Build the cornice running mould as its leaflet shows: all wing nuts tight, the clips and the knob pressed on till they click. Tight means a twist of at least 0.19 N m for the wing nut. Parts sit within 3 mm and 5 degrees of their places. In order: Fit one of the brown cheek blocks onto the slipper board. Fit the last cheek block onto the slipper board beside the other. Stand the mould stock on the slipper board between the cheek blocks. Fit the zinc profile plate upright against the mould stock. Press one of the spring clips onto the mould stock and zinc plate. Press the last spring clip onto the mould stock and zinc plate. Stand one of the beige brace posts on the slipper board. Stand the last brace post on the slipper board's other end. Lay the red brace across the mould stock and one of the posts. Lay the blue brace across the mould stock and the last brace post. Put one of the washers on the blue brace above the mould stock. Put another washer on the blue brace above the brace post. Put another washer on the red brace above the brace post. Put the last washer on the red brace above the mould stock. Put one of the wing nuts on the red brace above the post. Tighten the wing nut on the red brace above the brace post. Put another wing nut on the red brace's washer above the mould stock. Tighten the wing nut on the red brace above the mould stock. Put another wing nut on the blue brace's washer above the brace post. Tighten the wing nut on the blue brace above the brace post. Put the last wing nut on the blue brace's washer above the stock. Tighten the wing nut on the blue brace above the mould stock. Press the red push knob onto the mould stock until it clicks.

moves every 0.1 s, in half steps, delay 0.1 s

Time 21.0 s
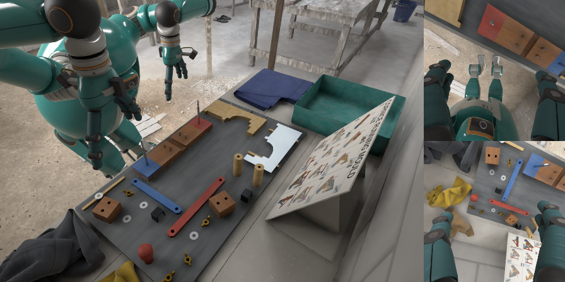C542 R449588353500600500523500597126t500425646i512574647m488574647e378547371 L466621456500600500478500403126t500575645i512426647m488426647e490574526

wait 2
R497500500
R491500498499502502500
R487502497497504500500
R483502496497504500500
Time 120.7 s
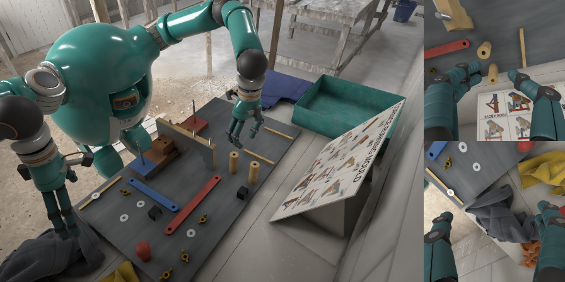C542 R419622336500600500533500406126t500425646i512574647m488574647e347579343 L524635395499600501575500566040t500530646i512472647m488472647e507568467

L530528452497476497500
L516532474498488499500
L508520491
L501506498500498497500
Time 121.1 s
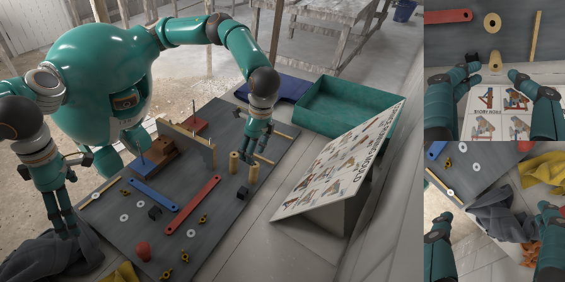C542 R419622336500600500533500406126t500425646i512574647m488574647e347579343 L529641388499600500567500574040t500530646i512472647m488472647e504575459

L500500500
L500500500500500500500
hold
hold
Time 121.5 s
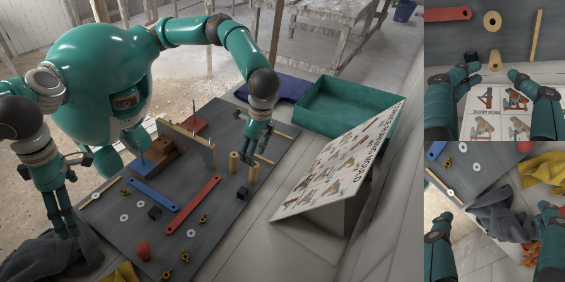C542 R419622336500600500533500406126t500425646i512574647m488574647e347579343 L529641388500600500567500575040t500530646i512472647m488472647e504575459

L503516503
L505530504
L505536504
L504532501
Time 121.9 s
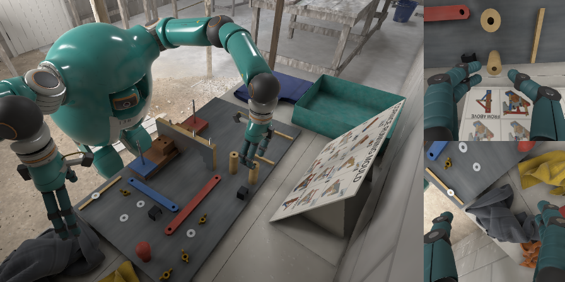C542 R419622336500600500533500406126t500425646i512574647m488574647e347579343 L529646389500600500567500574040t500530646i512472647m488472647e505577459

L503530500
L500528500
L500518500
L500506500
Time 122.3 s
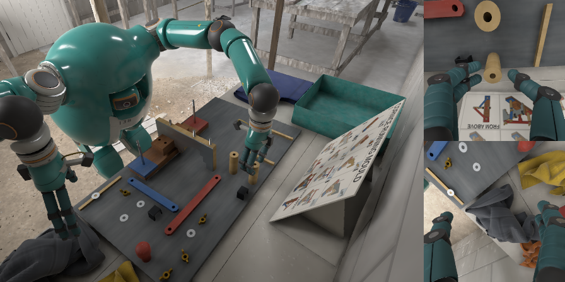C542 R419622336500600500533500406126t500425646i512574647m488574647e347579343 L530651389500600500567500575040t500530646i512472647m488472647e506580459

hold
Lt500495500i500504500m500505500
Lt500487500i500512500m500512500
Lt500493500i500506500m500505500
Lt500491497i500507498m500507498
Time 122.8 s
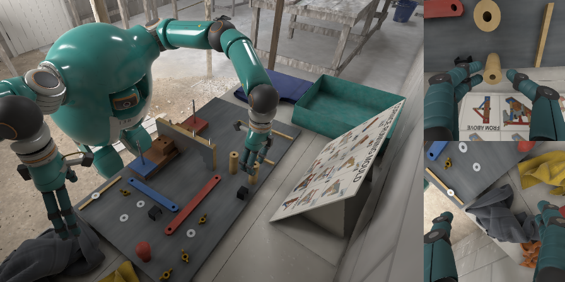C542 R419622336500600500533500406126t500425646i512574647m488574647e347579343 L530651389500600500567500574027t500523646i512478647m488478647e506580459

Lt500496500i500503500m500504500
Lt500491497i500506498m500507498
Lt500481492i500515495m500515495
Lt500471485i500523490m500523490
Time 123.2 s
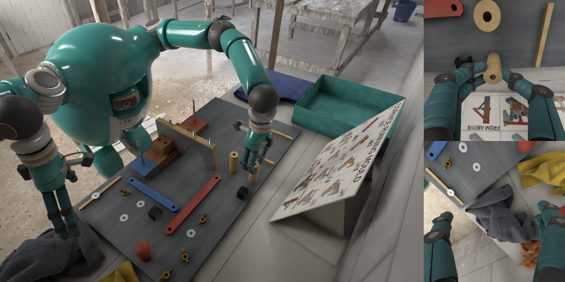C542 R419622336500600500533500406126t500425646i512574647m488574647e347579343 L530651389500600500567500574018t500518645i512482646m488482646e506580459

Lt500475487i500521491m500520491
Lt500477489i500520492m500519492
Lt500479490i500519493m500518493
Lt500480491i500518493m500517493
Lt500481492i500517494m500516494
R502500501t500504500i500496500m500496500 L500496500t500482492i500516494
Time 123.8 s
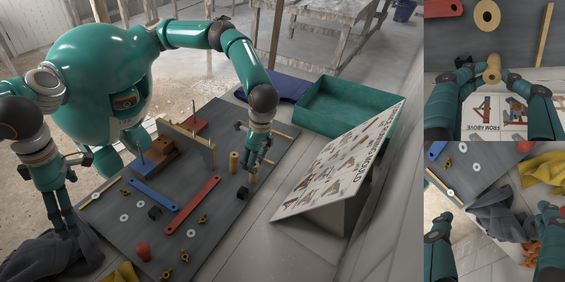C542 R419622336500600500533500406126t500425646i512574647m488574647e347579343 L530651389500600500567500574016t500516644i512483646m488483646e506580459

R518502507500504500500t500512500i500488500m500488500 L499480502t500482492m500515494
R538504514500510500500 L496460507500502500500t500483492i500515494
R557512522500516500500t500510499i500490499m500489499 L492454535500510500500m500514495
R571518528500518500500t500507499i500490499m500489499 L485456568500518500500
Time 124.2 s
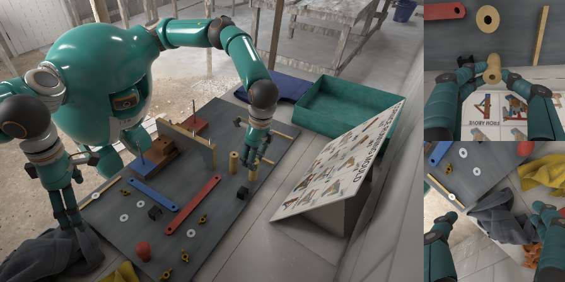C542 R425623338500600500528500404110t500436646i512562647m488563647e355584339 L529646390500600500568500573016t500516644i512483646m488483646e507574463

R576520530500520500500t500506500i500489500m500489500 L479460590500524500500t500484493i500514495
R578520532499520502500t500506500i500488500m500488500 L474464599502526501500
R579522530500520500500t500506500i500488500m500487500e581518490 L473468600502528501500
R578524529498520499500t500508500i500488500m500488500e578508498 L475468602502528501500
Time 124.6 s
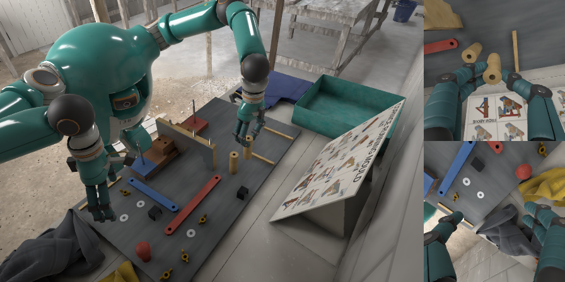C542 R442627345499600501513501401089t500443646i512550647m488549647e374591335 L524637410501600500580500560016t500516644i512483646m488483646e514562485

R576522530498520499500t500508500i500488500m500488500e577506502 L475468602502528501500
R578522532500520500500t500509500i500488500m500488500e576498506 L475468602503528503500
R578522529500520500500t500509500i500488500m500488500e573502509 L475468602503528503500
R578522529498520499500t500509500i500495500m500495500e575510513 L474468599500528503500e493486601
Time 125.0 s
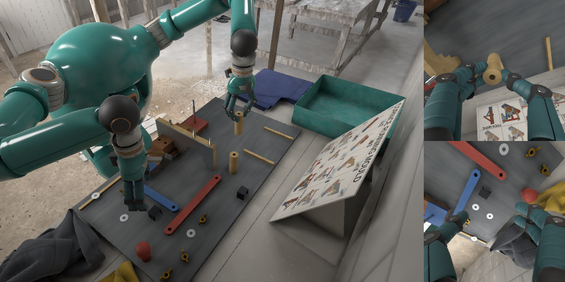C542 R459632351499600501497501400066t500453646i512536647m488535647e391592336 L519630432501600500591499541016t500516644i512483646m488483646e516557508

R576522530498520499500t500509500i500495500m500495500 L474468596502528501500
R576520530498520499500t500512500i500497500 L478472588502526501500
R576524530498520499500t500501500i500498500m500499500 L482482571502520501500
R578522529498522499500t500508499i500491499m500492499 L487490552502514501500
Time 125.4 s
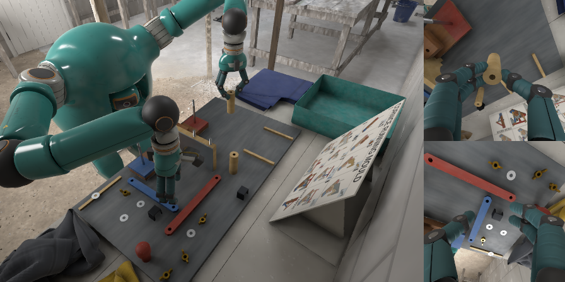C542 R476637358499600500482500402048t500464646i512530647m488530647e408595341 L514623452500600499597500522016t500516644i512483646m488483646e514557528

R578522529500520500500t500503500i500499500m500499500 L494494526502508501500
R578522529501520498500t500508499i500495499m500495499 L499498507
R578522529500520497500t500503500i500503500m500503500
R576522530498520499500
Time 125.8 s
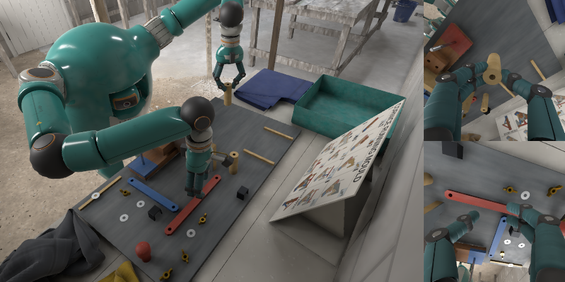C542 R493642364499600501467501406039t500469645i512526646m488526646e424597350 L512622457500600500598500518016t500516644i512483646m488483646e513558531

R576520530498520499500
R578522529498520499500
R576522528498520499500
R571524528498518499500
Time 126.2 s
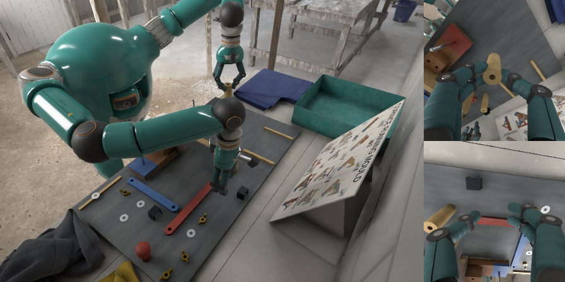C542 R511647370499600501452500412041t500470645i512529646m488529646e439598364 L512622457500600500598500518016t500516644i512483646m488483646e513558531

R549530520498512499500
R524532509498506499500
R509522502
hold
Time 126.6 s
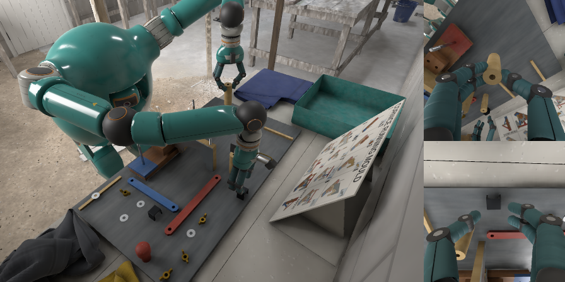C542 R520653374499600500445500416041t500470645i512529646m488529646e445600373 L512622457500600500598500518016t500516644i512483646m488483646e513558531

hold
hold
hold
R501512498500502500500
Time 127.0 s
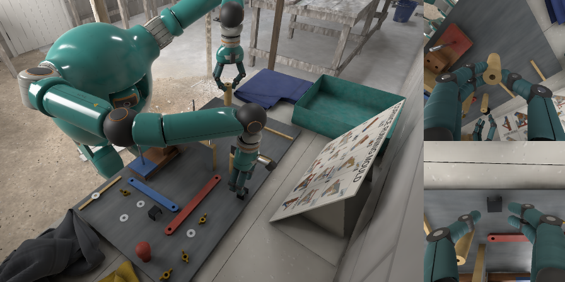C542 R520653374500600500446500416041t500470645i512529646m488529646e445600373 L512622457500600500598500518016t500516644i512483646m488483646e513558531

R501526498
R500530500500502500500
R500528500
R500528500
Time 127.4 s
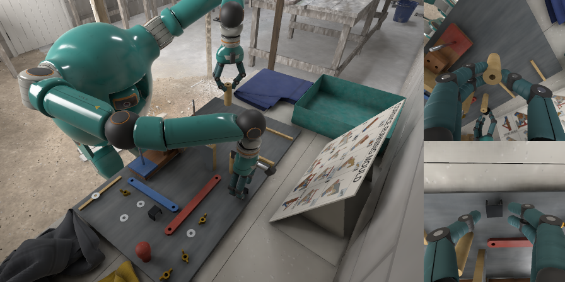C542 R520659374500600500444500417041t500470645i512529646m488529646e445603373 L512622457500600500598500518016t500516644i512483646m488483646e513558531

R500526500
R500516500
hold
hold
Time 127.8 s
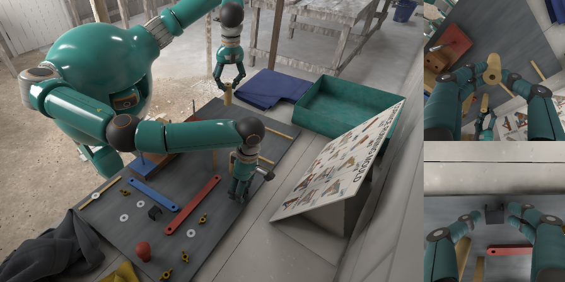C542 R520663374500600500444500417041t500470645i512529646m488529646e445605373 L512622457500600500598500518016t500516644i512483646m488483646e513558531

Rt500503500i500496500m500497500
Rt500511500i500488500m500489500
Rt500511500
Rt500503500i500498500m500498500
Rt500513495i500491497m500491497
Rt500524489i500482493m500482493
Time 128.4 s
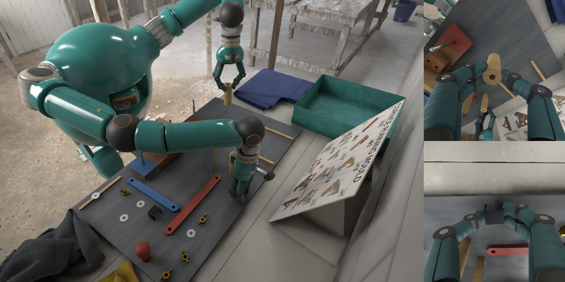C542 R520663374500600500444500417027t500477646i512521647m488522646e445605373 L512622457500600500598500518016t500516644i512483646m488483646e513558531

Rt500530485i500476490m500476491
Rt500528486m500477491
Rt500529485i500475489m500476490
hold
Rt500528486
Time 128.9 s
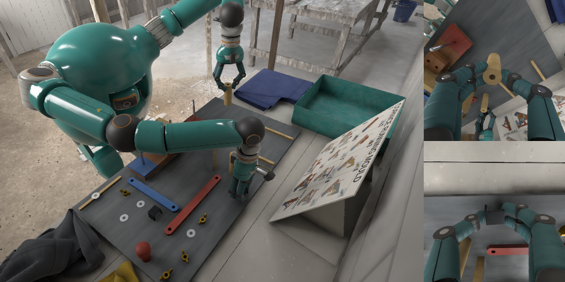C542 R520663374500600500444500417023t500480644i512520646m488520646e445605373 L512622457500600500598500518016t500516644i512483646m488483646e513558531

R500496500i500475490
R500478500
R495458503
R480438517
R466428531
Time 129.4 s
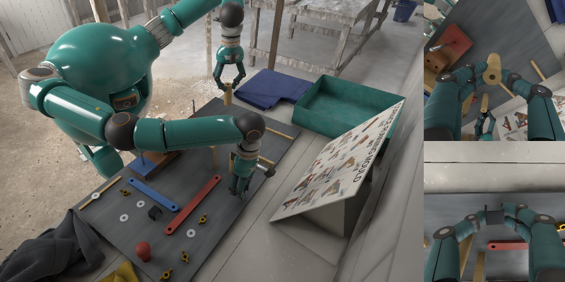C542 R519656375500600500444500417023t500480644i512520646m488520646e444601370 L512622457500600500598500518016t500516644i512483646m488483646e513558531

R455422541500502500500
R449422548
R448420550
R446420551e476444479
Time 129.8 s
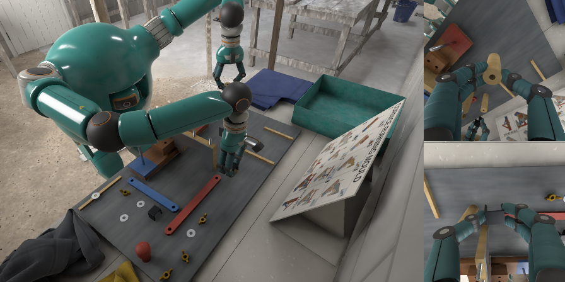C542 R509639384501600499444500417023t500480644i512520646m488520646e438594363 L512622457500600500598500518016t500516644i512483646m488483646e513558531

R444426555502502501500e474426484
R440436559e475438487
R432456565e478466486
R425476570502502501500e479466488
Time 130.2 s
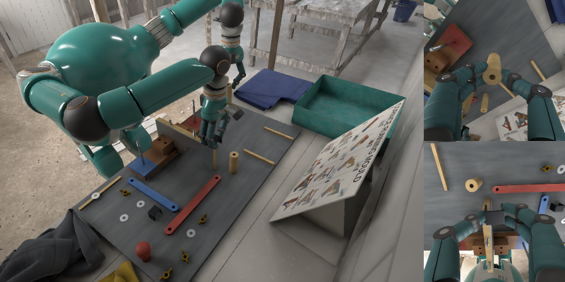C542 R496624396501600499443500418023t500480644i512520646m488520646e432582359 L512622457500600500598500518016t500516644i512483646m488483646e513558531

R423492573e481470492
R423504573e488482495
R428518570502502501500
R436528561
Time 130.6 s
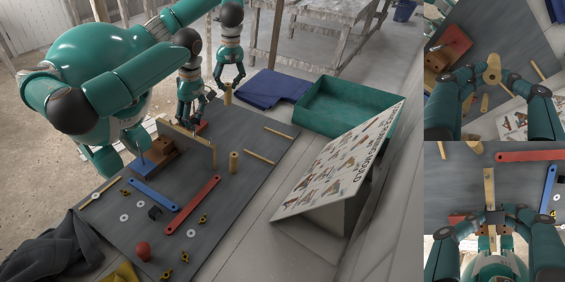C542 R479624412501600499442500418023t500480644i512520646m488520646e429577358 L512622457500600500598500518016t500516644i512483646m488483646e513558531

R453536544
R474536525
R489524509
R497508503
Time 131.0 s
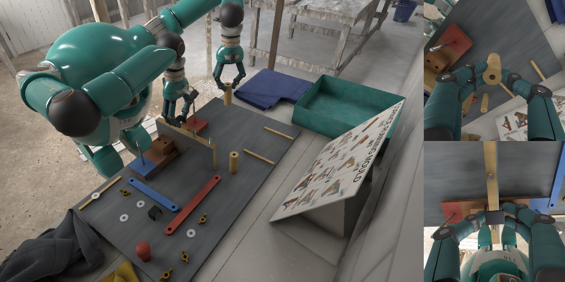C542 R470631420501600499441500419023t500480644i512520646m488520646e430580358 L512622457500600500598500518016t500516644i512483646m488483646e513558531

R500500503502500501500
hold
R500502500
R501512498500502500500
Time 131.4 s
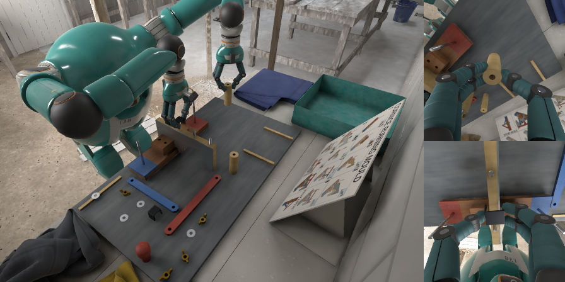C542 R470631421500600500441500419023t500480644i512520646m488520646e430580358 L512622457500600500598500518016t500516644i512483646m488483646e513558531

R501520498500504500500
R503516500500504500500
R503510500
R500508500
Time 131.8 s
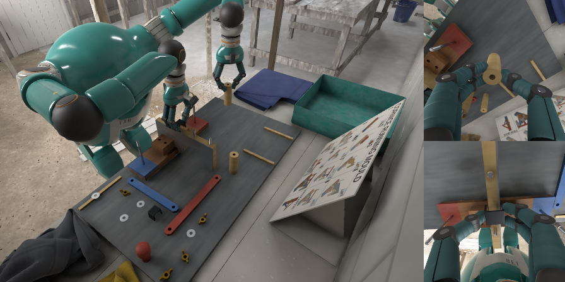C542 R471634420500600500440500420023t500480644i512520646m488520646e431582358 L512622457500600500598500518016t500516644i512483646m488483646e513558531

R499508502
R500512500
R500516500
R500518500
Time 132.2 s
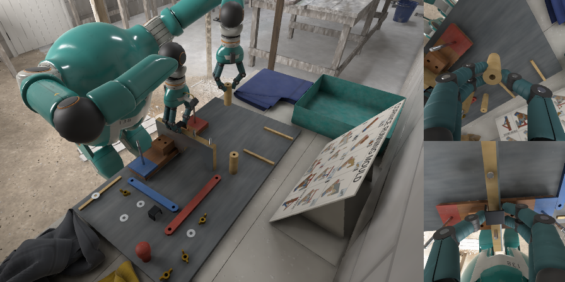C542 R470637420500600500439500420023t500480644i512520646m488520646e431583357 L512622457500600500598500518016t500516644i512483646m488483646e513558531

R500518500
R500518500
R500514500
R500508500
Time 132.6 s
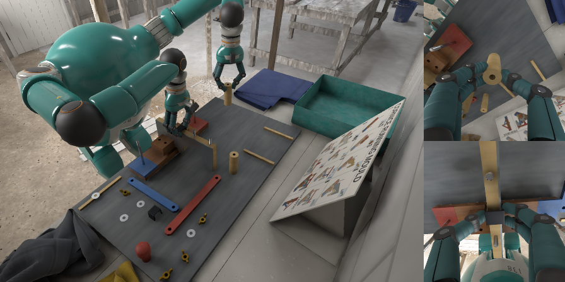C542 R470641420500600500439500420023t500480644i512520646m488520646e431586357 L512622457500600500598500518016t500516644i512483646m488483646e513558531

hold
hold
R500506500
R500510500
R500514500
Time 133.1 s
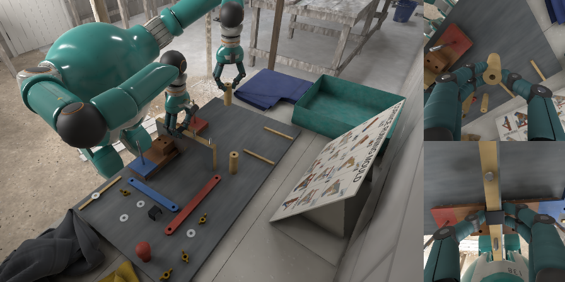C542 R470642420500600500439500420022t500480644i512520646m488520646e431586357 L512622457500600500598500518016t500516644i512483646m488483646e513558531

R500518500
R498522499
R500524500
R500524500
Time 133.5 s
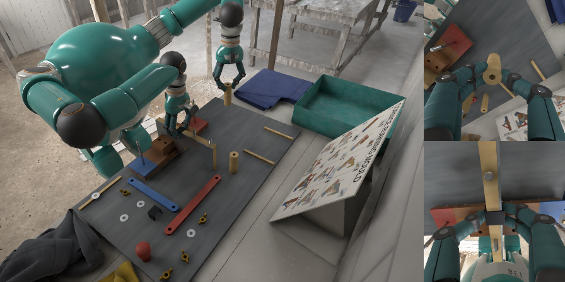C542 R470642420501600500439500420022t500481644i512520646m488520645e431586357 L512622457500600500598500518016t500516644i512483646m488483646e513558531

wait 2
R498512499
R498504499t500522490i500481493m500482494
R500502500t500508497i500493498m500494498
Rt500499500i500501500m500501500
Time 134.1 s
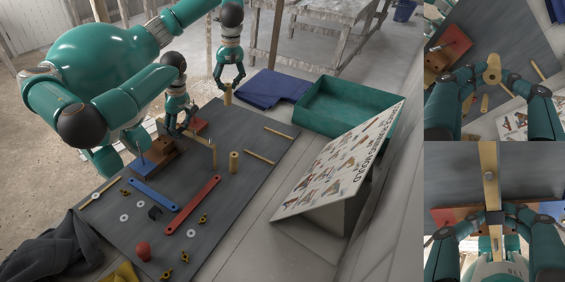C542 R470642420500600500439500420023t500480644i512520646m488521645e431586357 L512622457500600500598500518016t500516644i512483646m488483646e513558531

Rt500498500i500502500m500502500
Rt500497500i500503500m500503500 L500500500t500485494i500515494m500513495
Rt500497500i500504500m500504500
Rt500494500i500506500m500506500
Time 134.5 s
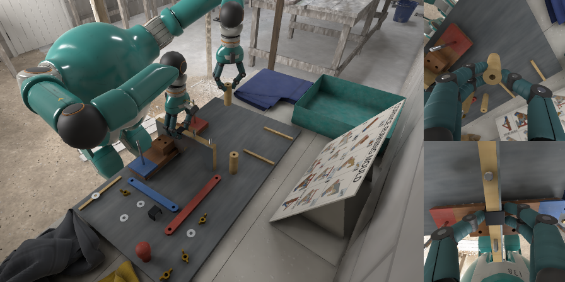C542 R470642420500600500439500420030t500477644i512524646m488524645e431586357 L512622457500600500598500518016t500516645i512483646m488483646e513558531

Rt500495501m500504501
Rt500496501
Rm500501501
hold
Rt500499500
hold
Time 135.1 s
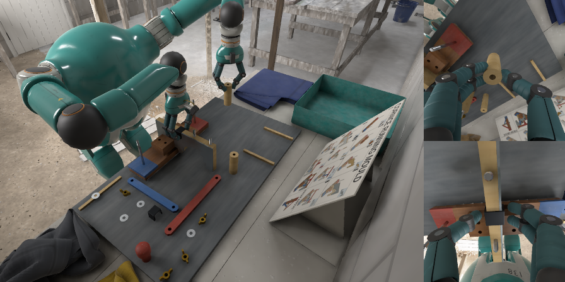C542 R470642420500600500439500420040t500471645i512528646m488528647e431586357 L512622457500600500598500518016t500516645i512483646m488483646e513558531

hold
R500480497t500501500i500499500m500499500
R499460492t500507499i500495500m500494499
R493452465t500502500i500499500m500498500e471472481
R485460437t500508498i500494499m500493498e448478462
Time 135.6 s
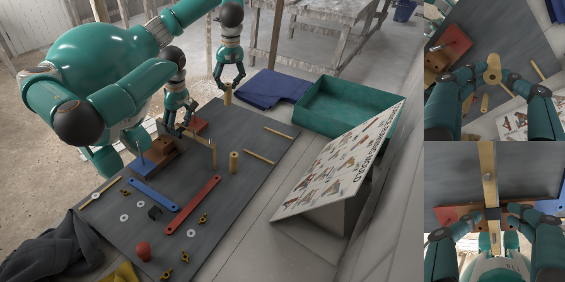C542 R470635417500600500439500420034t500475645i512526646m488525646e428582355 L512622457500600500598500518016t500516645i512483646m488483646e513558531

R480480415t500498501i500501501m500501501e433492452
R477504403e426504448
R476522398i500502501m500503501
R476532401499498502500
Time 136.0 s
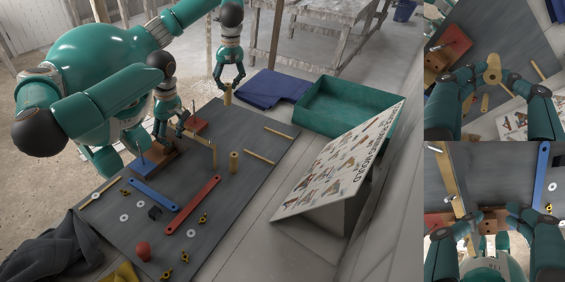C542 R465635397500600500439500420035t500473645i512526647m488525647e412583344 L512622457500600500598500518016t500516645i512483646m488483646e513559531

R477532403
R477536403
R479536401500500500500
R477536403
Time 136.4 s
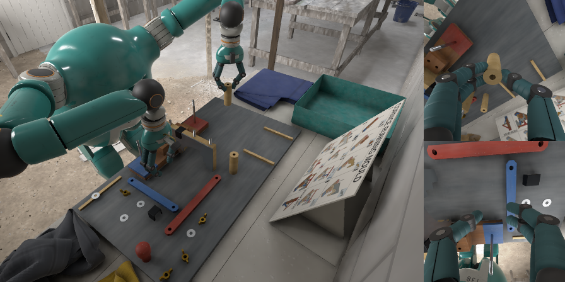C542 R460642375500600500440500420036t500473646i512526647m488526647e396588338 L512622457500600500598500518016t500516645i512483646m488483646e513559531

R478534408e438506487
R480534418
R487536444
R492538469
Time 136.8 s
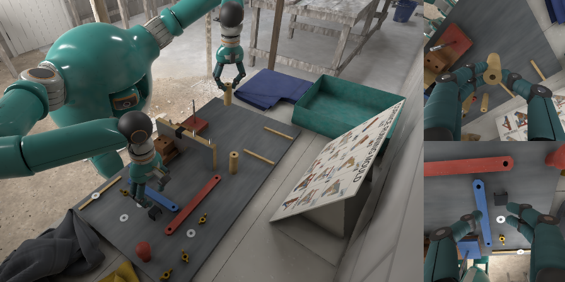C542 R456650358500600501440500420036t500473646i512526647m488526647e385590335 L512622457500600500598500518016t500516645i512483646m488483646e513558531

R498522487
hold
hold
hold
hold
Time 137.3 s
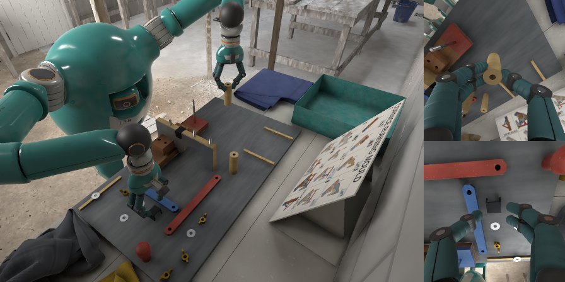C542 R455653357500600500440500420036t500473646i512526647m488526647e384591335 L512622457500600500598500518016t500516645i512483646m488483646e513558531

R502500501
hold
hold
hold
R499514504500498500500
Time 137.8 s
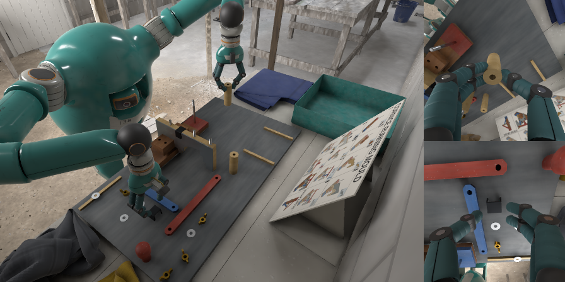C542 R455653357500600500440500420036t500473646i512526647m488526647e384591335 L512622457500600500598500518016t500516645i512483646m488483646e513558531

R498528506500496500500
R497534503
R500532500
R500530500
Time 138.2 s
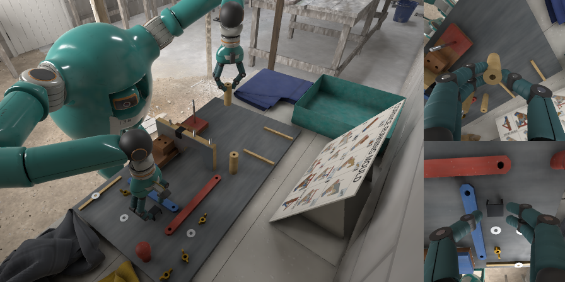C542 R455659358500600500442500419036t500473646i512526647m488526647e385594335 L512622457500600500598500518016t500516645i512483646m488483646e513558531

R500528500
R500516500
hold
hold
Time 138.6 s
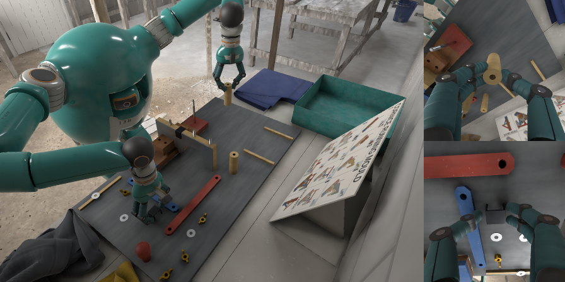C542 R455663358500600500442500419036t500473646i512526647m488526647e385596335 L512622457500600500598500518016t500516645i512483646m488483646e513558531

Rt500505500i500495500m500496500
Ri500494500m500495500
Rt500505500m500495500
Rt500505500i500494500m500495500
Rt500501500i500499500m500495500
Rt500512496i500490497m500491497
